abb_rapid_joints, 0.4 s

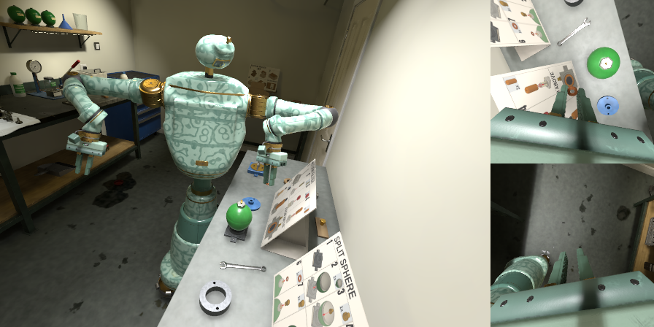R joints 67 94 -77 135 -144 90 11, 334 -423 222, 29 -18 -94, 12 -97 22, 19. L joints 107 66 -105 134 -132 97 -12, 378 273 270, 26 4 -97, -75 -62 -23, 19. Torso joints 466. Base. Camera 1117 62 733, -88 13 -47, 7 99 14
T_ROB_R: MoveAbsJ [67.1,93.8,-76.8,135.3,-144.1,90.0,11.0], vmax, fine, tool0;
T_ROB_R: g_MoveTo 18.9;
T_ROB_L: MoveAbsJ [106.8,66.5,-105.4,133.7,-131.5,96.7,-12.3], vmax, fine, tool0;
T_ROB_L: g_MoveTo 18.8;
Set_torso [466.4];
Set_base [0.0,0.0,0.0];

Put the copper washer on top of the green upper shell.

T_ROB_R: MoveAbsJ [67.1,93.8,-76.8,135.3,-144.0,90.1,10.9], vmax, fine, tool0;
T_ROB_L: MoveAbsJ [98.3,48.9,-104.9,123.8,-123.7,93.3,-2.8], vmax, fine, tool0;
T_ROB_L: g_MoveTo 0.0;
